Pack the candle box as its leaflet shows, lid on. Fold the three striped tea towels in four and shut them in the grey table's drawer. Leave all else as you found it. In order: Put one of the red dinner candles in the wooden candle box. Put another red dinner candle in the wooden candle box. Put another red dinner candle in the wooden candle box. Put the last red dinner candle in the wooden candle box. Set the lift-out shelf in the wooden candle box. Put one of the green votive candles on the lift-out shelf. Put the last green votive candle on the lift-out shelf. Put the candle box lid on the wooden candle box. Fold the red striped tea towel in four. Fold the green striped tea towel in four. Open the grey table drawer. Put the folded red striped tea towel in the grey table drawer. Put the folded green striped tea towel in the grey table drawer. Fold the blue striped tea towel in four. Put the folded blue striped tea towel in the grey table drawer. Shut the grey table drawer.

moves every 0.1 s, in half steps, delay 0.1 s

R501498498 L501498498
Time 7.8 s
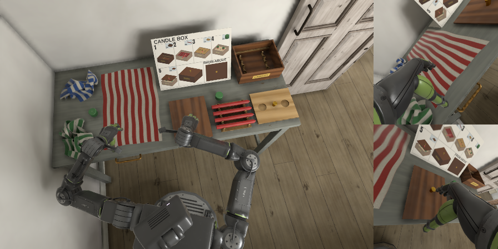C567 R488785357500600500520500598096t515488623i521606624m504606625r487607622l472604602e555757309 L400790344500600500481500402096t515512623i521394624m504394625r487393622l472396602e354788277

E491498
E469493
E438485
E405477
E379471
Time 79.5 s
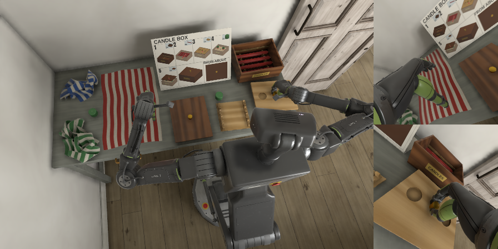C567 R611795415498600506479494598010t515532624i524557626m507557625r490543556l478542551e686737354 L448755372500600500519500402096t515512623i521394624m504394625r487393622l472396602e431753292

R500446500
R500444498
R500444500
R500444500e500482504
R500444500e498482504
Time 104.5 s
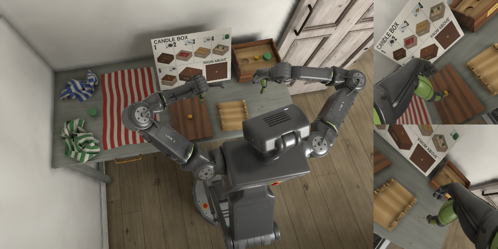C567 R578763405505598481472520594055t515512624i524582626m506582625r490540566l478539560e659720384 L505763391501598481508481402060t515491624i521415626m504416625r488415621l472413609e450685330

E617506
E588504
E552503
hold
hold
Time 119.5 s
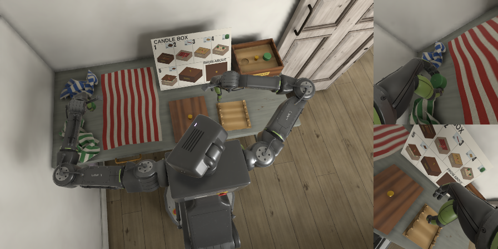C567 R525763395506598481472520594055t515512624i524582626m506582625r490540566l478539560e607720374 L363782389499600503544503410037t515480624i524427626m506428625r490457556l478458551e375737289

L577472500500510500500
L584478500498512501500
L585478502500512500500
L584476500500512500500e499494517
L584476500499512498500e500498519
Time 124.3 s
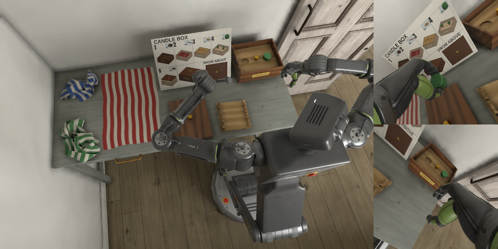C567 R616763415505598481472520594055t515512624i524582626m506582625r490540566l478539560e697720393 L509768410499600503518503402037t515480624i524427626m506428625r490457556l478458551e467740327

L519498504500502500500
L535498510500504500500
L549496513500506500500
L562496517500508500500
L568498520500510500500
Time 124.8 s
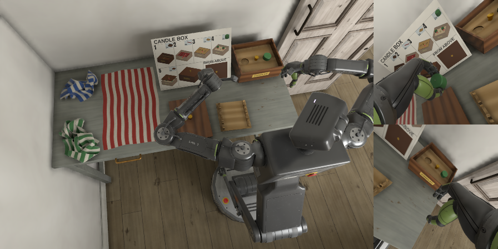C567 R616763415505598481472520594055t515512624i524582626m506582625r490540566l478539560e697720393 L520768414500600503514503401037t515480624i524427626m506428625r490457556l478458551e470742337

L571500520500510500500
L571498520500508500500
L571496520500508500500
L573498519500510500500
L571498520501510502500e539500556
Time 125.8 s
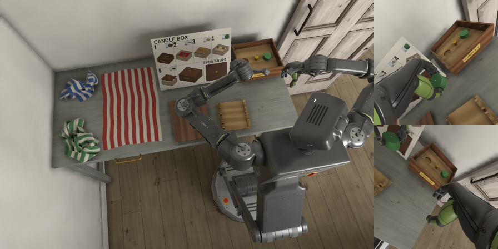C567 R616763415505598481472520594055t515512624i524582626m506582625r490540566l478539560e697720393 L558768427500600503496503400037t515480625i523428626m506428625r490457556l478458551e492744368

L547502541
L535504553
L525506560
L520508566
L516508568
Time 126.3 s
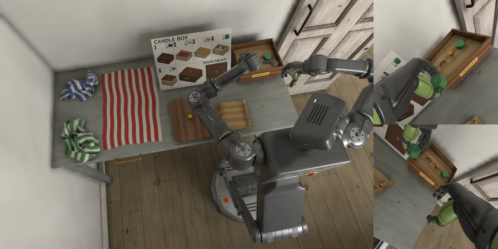C567 R616763415505598481472520594055t515512624i524582626m506582625r490540566l478539560e697720393 L568770442500600502494502400037t515480625i523428626m506428625r490457556l478458551e504744376

L516508568
L515508567e544490523
L514512565
L512522557
L508534548
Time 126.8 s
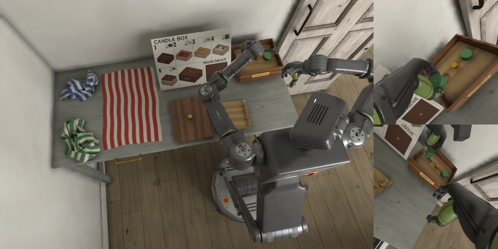C567 R616763415505598481472520594055t515512624i524582626m506582625r490540566l478539560e697720393 L573774461500600502494502400037t515480625i523428626m506428625r490457556l478458551e517743383

L503542534
L500544522
L498534511
L497520507
hold
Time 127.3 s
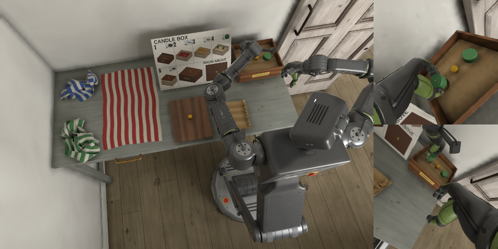C567 R616763415505598481472520594055t515512624i524582626m506582625r490540566l478539560e697720393 L573785467500600503494503400037t515480625i523428626m506428625r490457556l478458551e522747383

Lt502486497
hold
hold
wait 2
L496498498
hold
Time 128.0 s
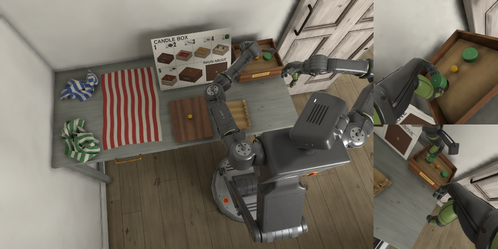C567 R616763415505598481472520594055t515512624i524582626m506582625r490540566l478539560e697720393 L573785468500600503494503400037t515480624i524428626m506428625r490457556l478458551e522748383

hold
L498498497
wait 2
L498498497
L498500497
L497504495
L495508496
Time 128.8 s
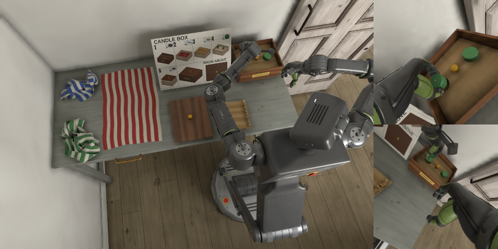C567 R616763415505598481472520594055t515512624i524582626m506582625r490540566l478539560e697720393 L573786467500600503494503400037t515480624i524428626m506428625r490457556l478458551e521748383

L495512496
L495514496
L498514497
L498514497
L498512497
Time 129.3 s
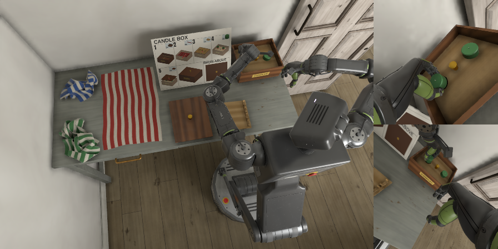C567 R616763415505598481472520594055t515512624i524582626m506582625r490540566l478539560e697720393 L572790467500600503494503400037t515480624i524428626m506428625r490457556l478458551e521750382

L499510498
L499506498
L498504497
hold
hold
L499500498
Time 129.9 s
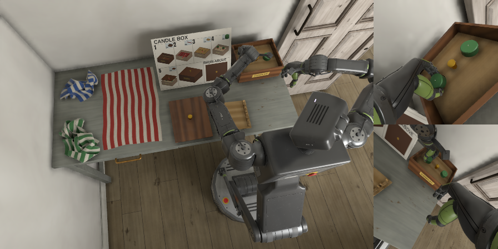C567 R616763415505598481472520594055t515512624i524582626m506582625r490540566l478539560e697720393 L572792467500600503494503400037t515480624i524428626m506428625r490457556l478458551e521752382

L499502498t501490498i500506499m500506498
Lt500496500i500502500m500502500
Lt500501500i500499500m500499500
Lt500503500i499496500m500496500
Lt500504500i500495500m500495500
Lt500503500
Lm500499500
Lt500503500
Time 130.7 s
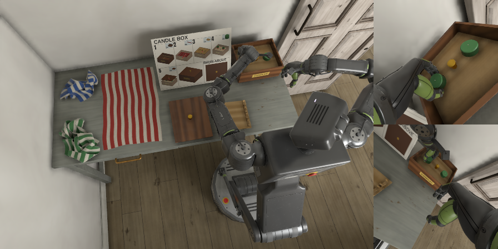C567 R616763415505598481472520594055t515512624i524582626m506582625r490540566l478539560e697720393 L572793467500600503494503400045t515483624i524422626m506423625r490457556l478458551e521752382

Lt500507500i500496500m500496500r500501502l500501501
Lt500508500r500502504l501502503
Lt500507500r500503505l501502506
L498498497t500505500r500501506l500500504
L498496497l500501503
L499488498r500499503l500500502
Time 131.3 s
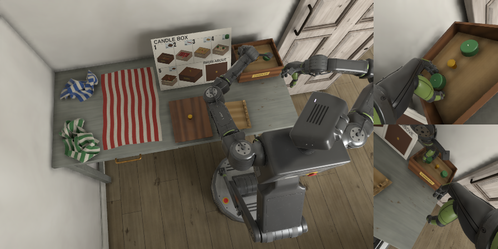C567 R616763415505598481472520594055t515512624i524582626m506582625r490540566l478539560e697720393 L572793467500600503494503400057t515490624i524419626m506419625r490459562l478460556e521752382

L499476498t500499500r500500502
L499454498t500497500r500500502l500500502e496470505
L498436497e497464507
L496426491t500497500r500501501e497466507
L494430480t500499500l501500501e491470504
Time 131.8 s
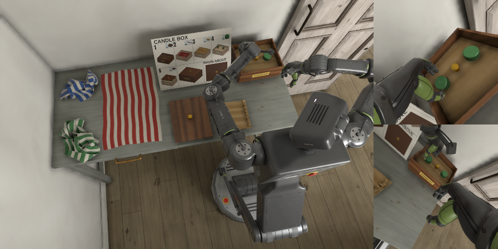C567 R616763415505598481472520594055t515512624i524582626m506582625r490540566l478539560e697720393 L572782467500600503494503400055t515489624i524419626m506419625r490459565l478461559e520745383

L486446461500494500500t500495500i500503500m500503500r500500499l501500500e472480494
L479466439500486500500t500499500i500501500m500501500r500500501l501500500
L472482425500482500500t500495500i500503500m500503500r500500499
L470492415498482501500t499500500i500500499m500499500r500500501
L470494412498482501500m500499500
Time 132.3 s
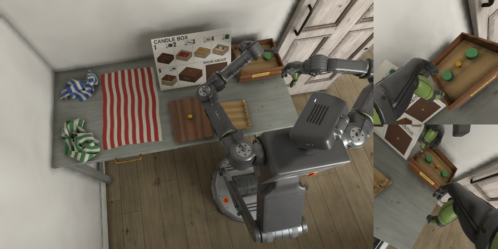C567 R616763415505598481472520594055t515512624i524582626m506582625r490540566l478539560e697720393 L567771452500600504504504400049t515485624i524421626m506421625r490460566l479461559e508744379

L470494415497482499500t500501500i500499500m500499500
L463498419497482499500i500500501m500501500
L456500423498480501500t500499500m500501500e457498471
L445502431498476501500t500495500i500503500m500502500r500500499e453500466
L436502439498474501500t500499500i500501500m500501500r500500499e454504463
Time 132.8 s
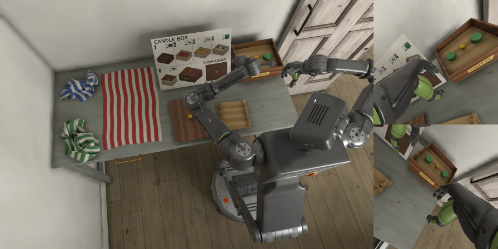C567 R616763415505598481472520594055t515512624i524582626m506582625r490540566l478539560e697720393 L557771430499600504523504403050t515485624i524421626m506421625r490460566l479461559e495745370

L431504443498474501500t500495499i500503499m500503499
L431506443500472500500t500499500i500501500m500501500r500500501
L428506442500472500500t500501500m500501500e451482451
L428506442499472503500t500501500e450466449
L429504444499472503500i500501500m500501500e452468446
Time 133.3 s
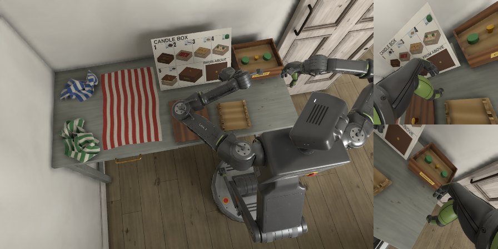C567 R616763415505598481472520594055t515512624i524582626m506582625r490540566l478539560e697720393 L538772415498600504547505412044t515482624i524423626m506423625r490460566l479461559e482742357

L432504444498474501500m500500501e453472440
L431504443500474500500t500495500i500503500m500502500r500500499e461482437
L431504443500472500500t500500501i500501500m500501500e464496435
L430504445498472501500t500496500i500503499m500503499e470496436
L430504445498474501500t500501500i500501500m500501500
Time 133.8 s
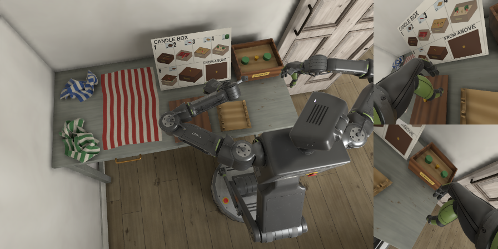C567 R616763414505598481472520594055t515512624i524582626m506582625r490540566l478539560e697720393 L518774399497600504568505427041t515480625i524425626m506424625r490460566l479461559e471738339

L432506444501474502500t500499500m500502500
L433508446501472502500m500499500
L439518452498472501500t500495500i500502500m500502500
L446528462498470501500t500498500i500503500m500503500
L453544469500468500500t500496499
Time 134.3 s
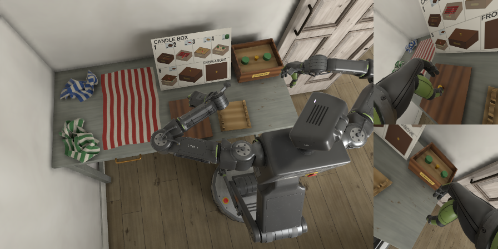C567 R616763414505598481472520594055t515512624i524582626m506582625r490540566l478539560e697720393 L500778385495600503585506447036t515478624i524427626m506426625r490460566l479461559e465737320

L463554477500470500500t499500500i500502500m500502500
L476558485499482503500t500501500
L489556491t500501500
L497542495500500500500
L501524497
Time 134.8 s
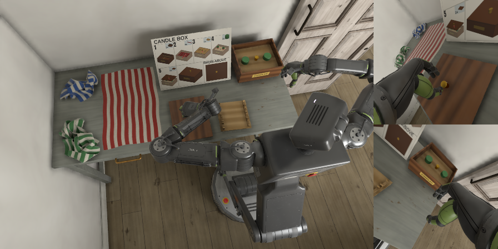C567 R616763415505598481472520594055t515512624i524582626m506582625r490540566l478539560e697720393 L492793381494600502593506463033t515477624i524430626m506429625r490460566l479461559e465740316

L503510498
hold
L502498499
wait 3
L503498498
L504498499
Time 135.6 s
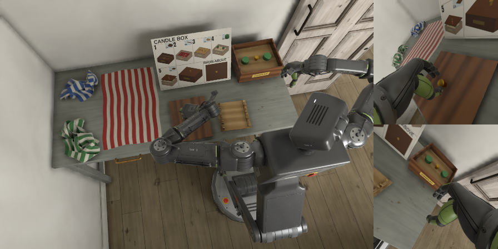C567 R616763415505598481472520594055t515512624i524582626m506582625r490540566l478539560e697720393 L492796381494600502593506462032t515477624i524430626m506429625r490460566l479461559e465741316

hold
hold
hold
L502500499m500501500
L501506497i500501500m500500501
L501514497t500496499i500503499m500502499
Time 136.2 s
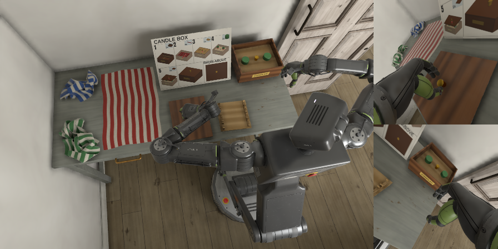C567 R616763415505598481472520594055t515512624i524582626m506582625r490540566l478539560e697720393 L492796381494600502592506462032t515477624i524430626m506429625r490460566l479461559e465741316

L501520497t500501500i500501500m500501500
L501522497t500497500i500502500m500502499
L501522497t501493499i499503499m500503499r500500497l500500498
L501516497t501489498i499505499m500505499
L502508499t500502501i500498501m500499501r500500501l500500501
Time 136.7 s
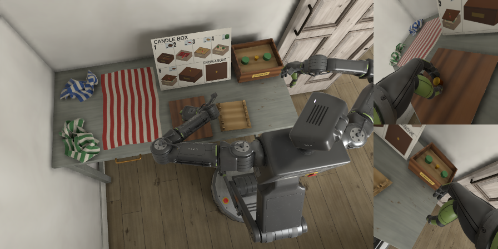C567 R616763415505598481472520594055t515512624i524582626m506582625r490540566l478539560e697720393 L492803381494600502592506462022t516471623i523434624m506433624r490460564l479461558e466743316

Lt499506501i501496501
Lt499508502
L501498497t500497500i500506500m500505500
Li500505500m500505500
Lt500493500i500506500m500505500
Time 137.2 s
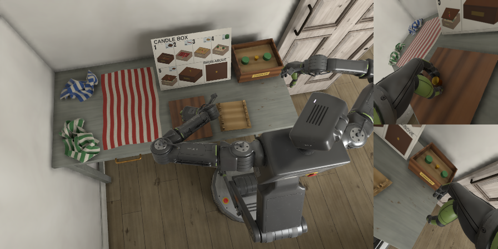C567 R616763415505598481472520594055t515512624i524582626m506582625r490540566l478539560e697720393 L492803381494600502592506462022t515473624i524435626m506435625r490460566l479461560e466743316

Lt500495500i500506500m500505500
Lt500496500m500505500
Lt500500499i500506500m500505500
Lt500501500m500505500
Li500501500m500505500
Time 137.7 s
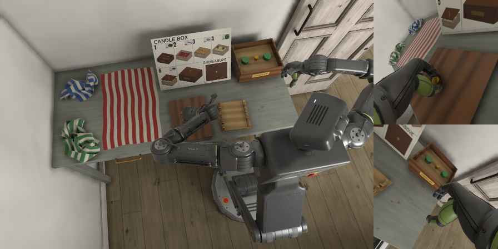C567 R616763415505598481472520594055t515512624i524582626m506582625r490540566l478539560e697720393 L492803381494600502592506462013t515471624i524442626m506443626r490460566l479461560e466743316

Lm500505500
Lt500496499i499504499m500502499
Lt501489497i499508497m500504497r500500498l500500498
Lt501485496i498510497m500505497r500500497
Lm500505497l501500497
Lm499506497r500500497
Li498509497r500500497l501499498
Lr500500497l500500498
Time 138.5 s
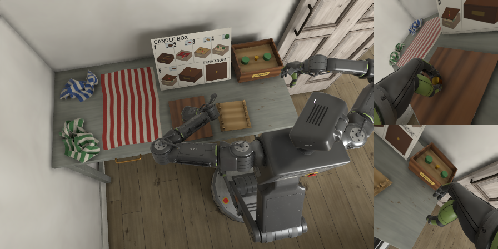C567 R616763414505598481472520594055t515512624i524582626m506582625r490540566l478539560e697720393 L492803381494600502592506462010t515469624i524443626m506445625r490460562l479461556e466743316

Lr500500497l500500498
hold
Lt501486496i498510497m500505498r500499497l500499498
hold
L502496499
L502494499r499499499l500499498
L502490499
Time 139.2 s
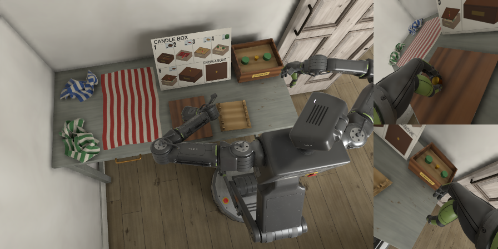C567 R616763415505598481472520594055t515512624i524582626m506582625r490540566l478539560e697720393 L492803381494600502592506462010t515469624i524443626m506445625r491459557l479459553e466743316

L502484499t502485495i498510496r499499499
L502480499t502483495i497511496m500506497r500499499
L502482499t502481493i497512495m500507496
L502484499t502482494r500499499
L502486499m500507497
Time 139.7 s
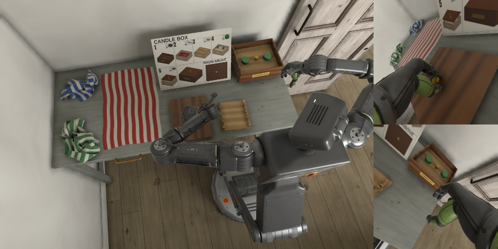C567 R615763414505598481472520594055t515512624i524582626m506582625r490540566l478539560e697720393 L492800381494600502592506462009t515468624i524443626m506445625r490458556l478458551e465742316

hold
hold
hold
R508498497 L503490498
R515496497 L504482499
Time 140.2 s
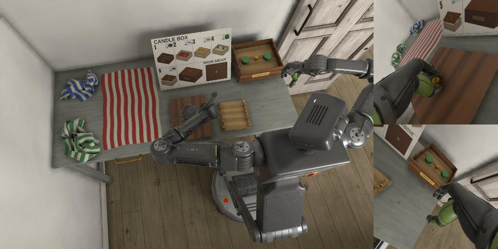C567 R616763415505598481472520594055t515512624i524582626m506582625r490540566l478539560e697720393 L492799381494600502592506462009t515468624i525443626m507445625r490457556l478458551e465742316

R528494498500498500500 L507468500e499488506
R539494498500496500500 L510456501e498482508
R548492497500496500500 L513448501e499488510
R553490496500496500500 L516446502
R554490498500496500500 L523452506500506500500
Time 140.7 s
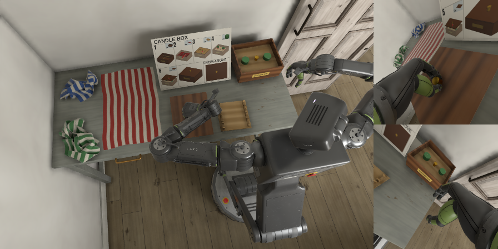C567 R625762414506598481470520593055t515512624i524582626m506582625r490540566l478539560e706722386 L494790381494600502593506463009t515468624i525443626m507445625r490457556l478458551e465739318

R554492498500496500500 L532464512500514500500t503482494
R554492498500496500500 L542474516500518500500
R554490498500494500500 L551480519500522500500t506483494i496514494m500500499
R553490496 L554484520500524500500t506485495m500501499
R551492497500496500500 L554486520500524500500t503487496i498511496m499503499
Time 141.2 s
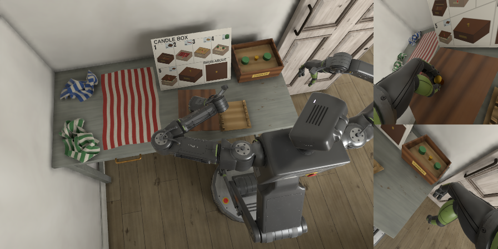C567 R640759414507598481466520592055t515512624i524582626m506582625r490540566l478539560e717724374 L504782386495600503586506449000t515459621i523450623m506450623r490457556l478458551e467740328

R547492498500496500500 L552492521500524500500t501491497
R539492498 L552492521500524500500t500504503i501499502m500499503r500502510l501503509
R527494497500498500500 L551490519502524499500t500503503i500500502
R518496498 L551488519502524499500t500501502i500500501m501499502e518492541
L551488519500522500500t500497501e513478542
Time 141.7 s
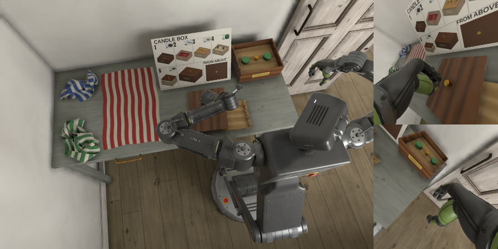C567 R650758414507598482463520591055t515512624i524582626m506582625r490540566l478539560e722726366 L519780392495600504571506430000t515461624i524449626m506449625r490460565l479462559e471741340

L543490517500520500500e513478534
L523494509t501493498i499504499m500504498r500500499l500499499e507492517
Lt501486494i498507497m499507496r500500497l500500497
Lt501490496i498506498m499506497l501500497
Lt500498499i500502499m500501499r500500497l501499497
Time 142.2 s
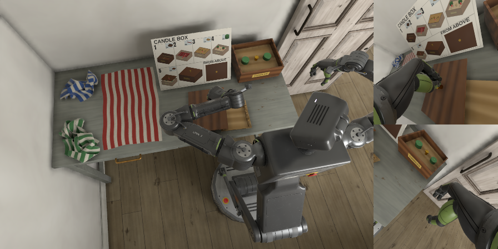C567 R651758414507598481463520591055t515512624i524582626m506582625r490540566l478539560e722726366 L526778395496600505563506423000t515457624i523450625m506450625r490459564l479461558e473738345

L501498497l501500498
L499498498t500500499i500499500m500499500l500500499
L496500498499496498500t500508501i501490502m500490501r500500501l500500501
L488502496499492496500t500516501i501483501m500486501r500500502l500500503
L482506495501486494500t500518501i501482500m500483500r500499503l500500503
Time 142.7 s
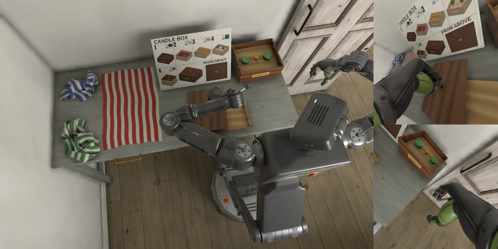C567 R651758414507598481463520591055t515512624i524582626m506582625r490540566l478539560e722726366 L525778395497600504566505425009t515466625i525441627m506442626r490459563l479461557e473738344

L477508494500482493500i499487499m500487500r500500502
L471510493499480491500r500500502l500500501
L471510493501478490500l500500501
L471510493501478490500
L472510494501478490500
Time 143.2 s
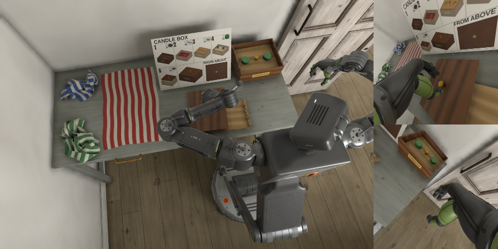C567 R651758414507598481463520591055t515512624i524582626m506582625r490540566l478539560e722726366 L518782394505600505579499439034t515478625i524428626m506429626r490459566l479461559e470740337

L474512493499478491500
L478514493499480491500
L482516495501480490500
L486518497500486493500
L491520497
